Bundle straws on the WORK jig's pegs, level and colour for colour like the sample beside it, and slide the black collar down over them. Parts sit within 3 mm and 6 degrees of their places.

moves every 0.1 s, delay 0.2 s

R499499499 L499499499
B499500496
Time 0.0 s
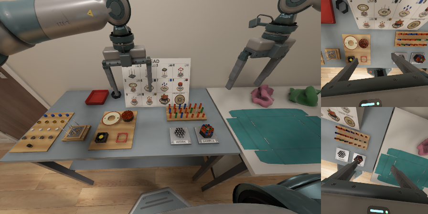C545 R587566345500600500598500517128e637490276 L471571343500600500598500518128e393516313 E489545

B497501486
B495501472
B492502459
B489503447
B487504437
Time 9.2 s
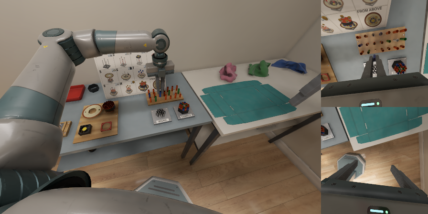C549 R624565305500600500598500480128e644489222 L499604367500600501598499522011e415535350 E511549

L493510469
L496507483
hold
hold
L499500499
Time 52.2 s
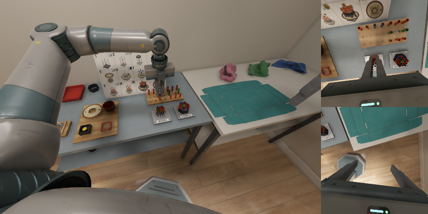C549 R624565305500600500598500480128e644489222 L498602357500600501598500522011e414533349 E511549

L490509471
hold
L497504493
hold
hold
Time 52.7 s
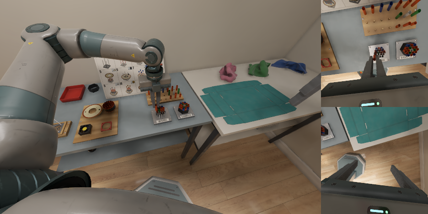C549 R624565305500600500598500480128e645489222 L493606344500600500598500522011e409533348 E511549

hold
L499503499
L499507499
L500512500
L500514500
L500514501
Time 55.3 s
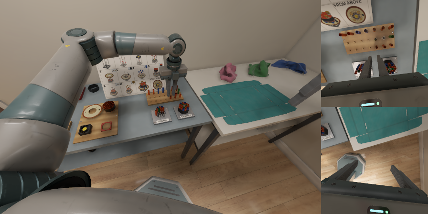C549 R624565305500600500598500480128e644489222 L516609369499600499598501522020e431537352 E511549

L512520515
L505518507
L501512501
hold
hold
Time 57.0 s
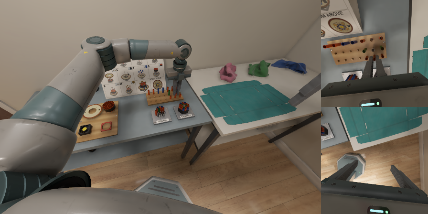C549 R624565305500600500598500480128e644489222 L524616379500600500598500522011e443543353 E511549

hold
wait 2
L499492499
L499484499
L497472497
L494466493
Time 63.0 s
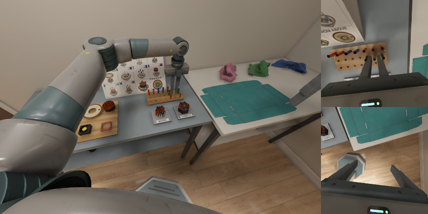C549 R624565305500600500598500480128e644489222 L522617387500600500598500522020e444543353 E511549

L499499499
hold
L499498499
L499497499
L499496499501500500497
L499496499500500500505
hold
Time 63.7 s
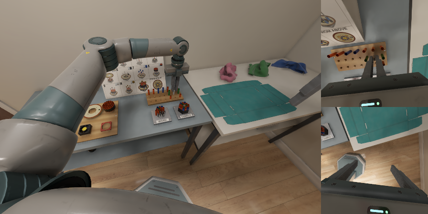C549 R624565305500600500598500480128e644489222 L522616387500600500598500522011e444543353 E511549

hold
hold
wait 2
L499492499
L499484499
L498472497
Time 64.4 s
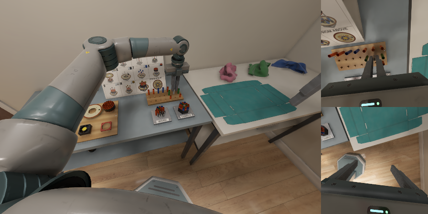C549 R624565305500600500598500480128e644489222 L522616387500600499598500522011e444543353 E511549

L495466492
L487468477
L479475461e469481497
L473486449
L470493443
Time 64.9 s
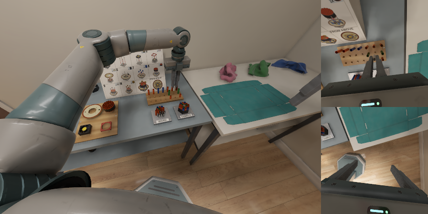C549 R624565305500600500598500480128e644489222 L520604383500600500598500522011e438536352 E511549

L469499441499500500500
L470501441
L470503442
L472506445e471498494
L477508455
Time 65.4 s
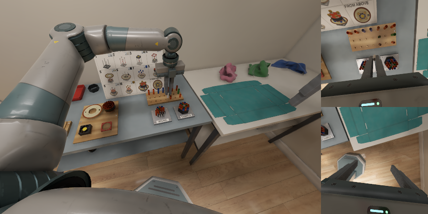C549 R624565305500600500598500480128e645489222 L509602362500600501598500522011e425533351 E511549

L483510468
L491507482
L495504492
hold
hold
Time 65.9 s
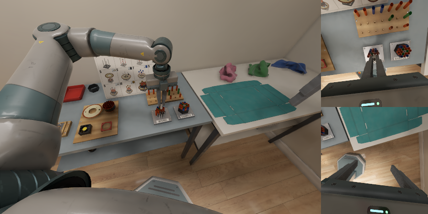C549 R624565305500600500598500480128e645489222 L500605345500600500598500522011e416533349 E511549

hold
L499504498
L499508498
L499513499
L499514500
L498514500
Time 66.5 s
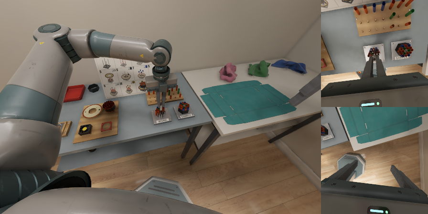C549 R624565305500600500598500480128e644489222 L500607345500600500598500522011e416534350 E511549

L498513500
L498511500
L499509500500500500510
L499505499500500500509
L499502499
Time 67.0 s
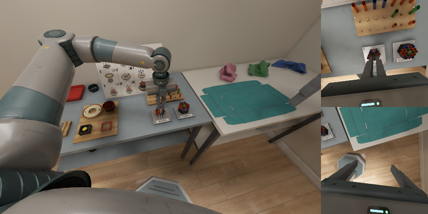C549 R624565305500600500598500480128e644489222 L500613345500600500598500522011e415538350 E511549

hold
hold
hold
L500493503
L503487509
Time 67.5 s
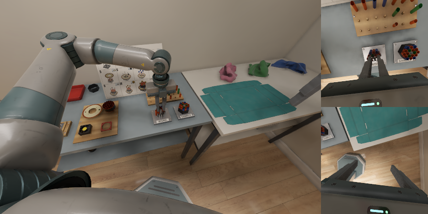C549 R624565305500600500598500480128e644489222 L500615345500600500598500522020e416539350 E511549

L509483526
L514483543
L519488557e521496504
L521493563
L521498565
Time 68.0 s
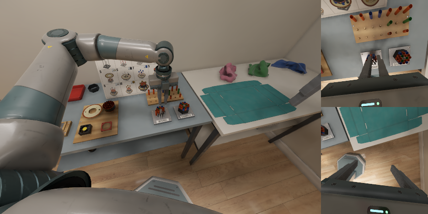C549 R624565305500600500598500480128e645489223 L504609355500600499598500522020e418537351 E511549

L521502564
L518510555
L514518542
L507521525
L502519512
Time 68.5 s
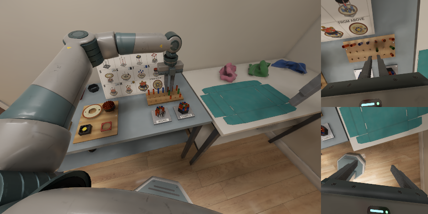C549 R624565305500600500598500480128e644489222 L513610381499600498598501522020e432538353 E511549

L500512503
hold
hold
hold
L499499499500500499488
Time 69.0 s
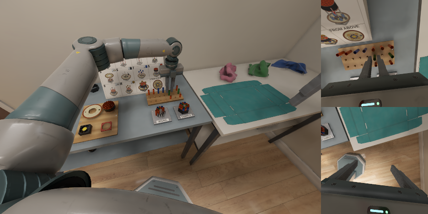C549 R624565305500600500598500480128e644489222 L514617385500600500598500522020e436543353 E511549

hold
hold
hold
hold
L499498499501500500497
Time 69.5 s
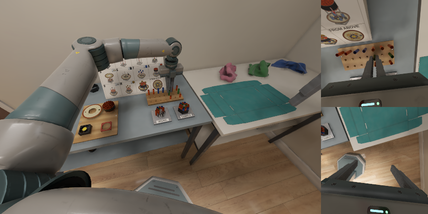C549 R624565305500600500598500480128e644489222 L514617385500600500598500522010e435543353 E511549

L499497500501500500505
L499496500
L499496499500500500500
hold
hold
hold
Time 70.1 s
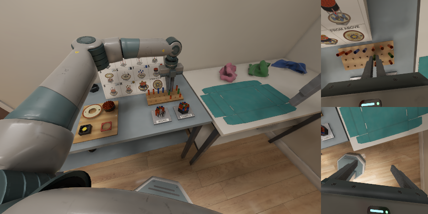C549 R624565305500600500598500480128e644489222 L514616385500600500598500522011e435543353 E511549

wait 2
L499493499
L499485499
L498473497
L497466492
L493467478
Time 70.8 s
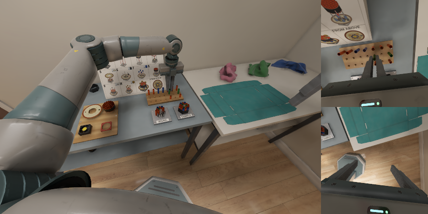C549 R624565305500600500598500480128e644489222 L515613385500600500598500522011e435542353 E511549

L489475463e482482496
L485486451
L484493446
L484499443
L484501443
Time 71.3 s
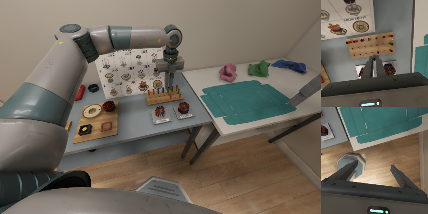C549 R624565305500600500598500480128e644489222 L511602373500600501598499522011e429534352 E511549

L485505445
L486507450e486499497
L489509460
L492509472
L495506485
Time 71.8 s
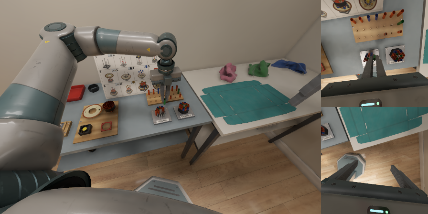C549 R624565305500600500598500480128e645489222 L505604350500600501598499522011e420533350 E511549

hold
hold
hold
hold
L499504498
L499508498
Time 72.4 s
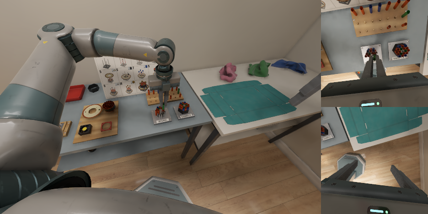C549 R624565305500600500598500480128e644489222 L503606345500600500598500522011e418533350 E511549

L498512499
L498514500
L498514500
L498513500
L499511500
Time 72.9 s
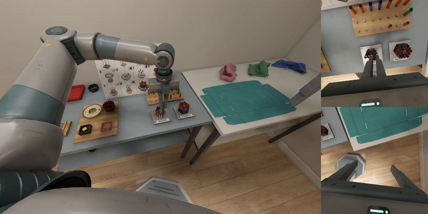C549 R624565305500600500598500480128e644489222 L503610345500600500598500522011e418535350 E511549

L499509499500500500510
L499505499500500500509
hold
hold
hold
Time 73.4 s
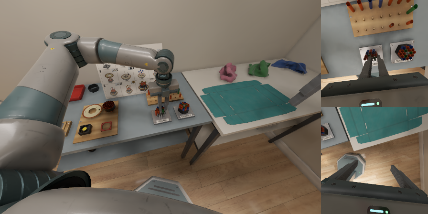C549 R624565305500600500598500480128e644489222 L503614345500600500598500522020e418538351 E511549

hold
L498493503
L496487509
L491483523
L486484536
L481488547
L480493553e489499497
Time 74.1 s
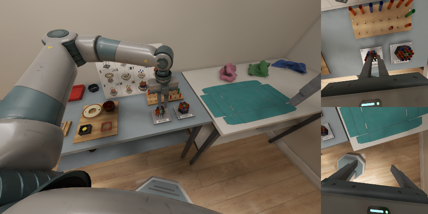C549 R624565305500600500598500480128e644489222 L502611348500600500598500522020e417537350 E511549

L479496554
L479498555
L479501554
L480505553
L484512544
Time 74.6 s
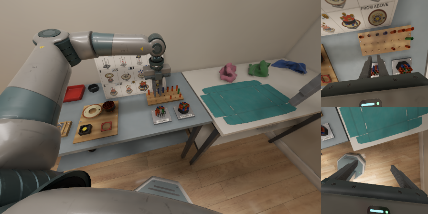C549 R624565305500600500598500480128e645489222 L495608371500600499598500522020e412537349 E511549

L488517533
L493519518
L496518508
L498511501
L499505499
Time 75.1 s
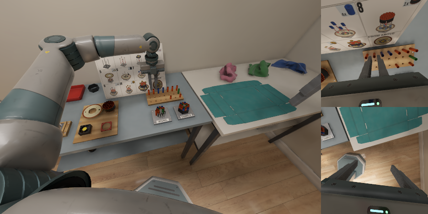C549 R624565305500600500598500480128e645489222 L489614388500600499598500522020e413542350 E511549

hold
hold
L499500499500500500488
hold
hold
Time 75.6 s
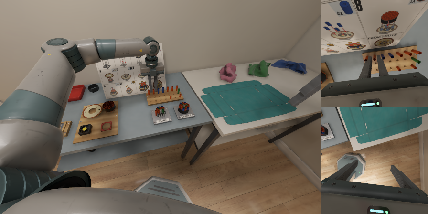C549 R624565305500600500598500480128e645489222 L488617389500600500598500522020e413543350 E511549

hold
L499499499
L499498499500500500497
L499497499500500500506
L499496499
hold
L499497499
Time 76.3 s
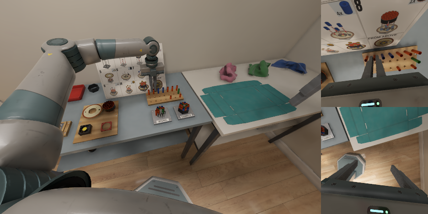C549 R624565305500600500598500480128e645489222 L488616389500600500598500522010e413543350 E511549

hold
hold
hold
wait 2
L499493500
L499485499
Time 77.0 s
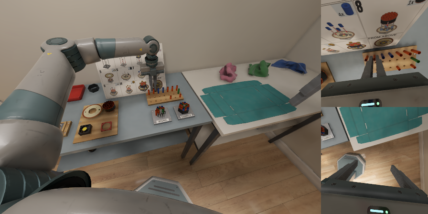C549 R624565305500600500598500480128e645489222 L488616389500600500598500522011e413543350 E511549

L500473497
L502465492
L509467478e503478498
L516475461e503481498
L522486449
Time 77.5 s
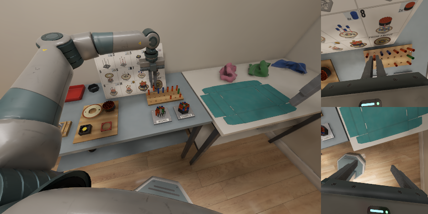C549 R624565305500600500598500480128e645489222 L489607387500600500598500522011e412539349 E511549

L524493443
L524499442
L524502441
L523504443
L522506446
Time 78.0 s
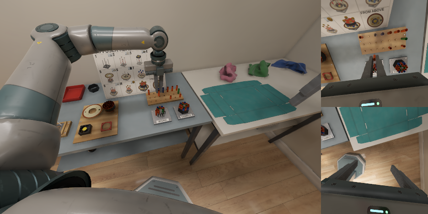C549 R624565305500600500598500480128e644489222 L498602366500600501598500522011e414533349 E511549

L517508458
L512509470
L506506484
Le503500501
hold
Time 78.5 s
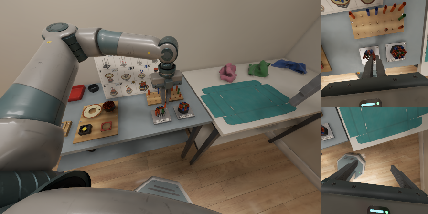C549 R624565305500600500598500480128e644489222 L506605347500600500598500522011e421533351 E511549

hold
hold
L499504499
L499509498
L498513498
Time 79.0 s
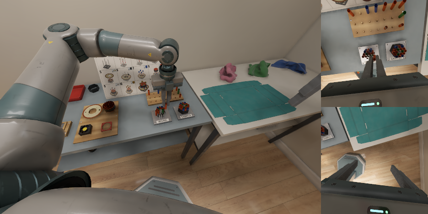C549 R624565305500600500598500480128e645489222 L507606346500600500598500522011e422533351 E511549

L497514499
L497514500
L498513500
L498511500
L499509499500500500510
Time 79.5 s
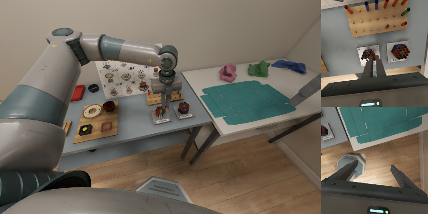C549 R624565305500600500598500480128e645489222 L506612346500600500598500522011e422536351 E511549

L499505499500500500509
hold
hold
hold
hold
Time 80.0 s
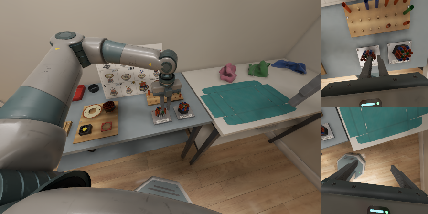C549 R624565305500600500598500480128e645489222 L506615346500600500598500522020e422539351 E511549

L497493502
L493487508
L485483521
L476484534
L470488544
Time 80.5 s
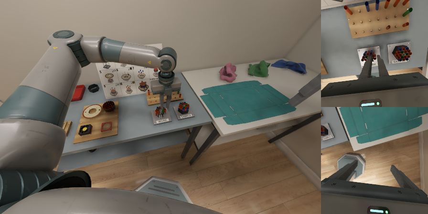C549 R624565305500600500598500480128e644489222 L505613348500600500598500522020e421538351 E511549

L467492549e474499493
L465496550e476500493
L465498551
L465500551501500500500
L466504549
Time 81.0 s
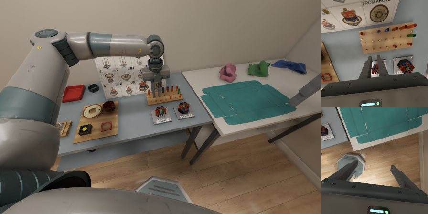C549 R624565305500600500598500480128e645489222 L493609367500600499598500522020e411536349 E511549

L471511541
L478518531
L488520518
L494518508
L498511501
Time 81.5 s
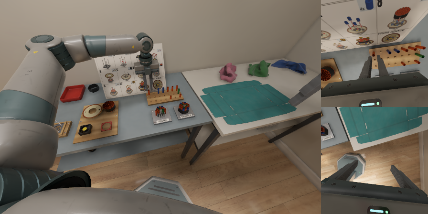C549 R624565305500600500598500480128e645489222 L481613386500600499598500522020e405540347 E511549

hold
hold
hold
L499500499500500500488
hold
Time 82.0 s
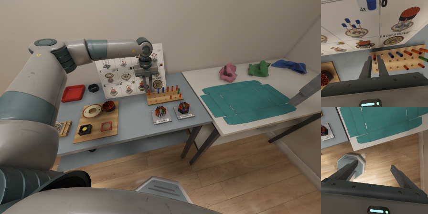C549 R624565305500600500598500480128e645489222 L480617387500600500598500522020e405543347 E511549

hold
L499499499
hold
L499498499500500500497
L499497499
L499496499
hold
L499495499
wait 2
